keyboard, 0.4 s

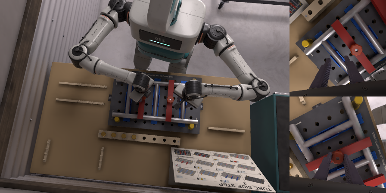R -20 1182 293, 0 100 0, 63 0 78, 35. L 192 1159 256, 0 100 0, -80 0 60, 41. Base. Camera 2110, -1 97 24, 100 1 0

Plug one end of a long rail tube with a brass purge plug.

R> e23 x35
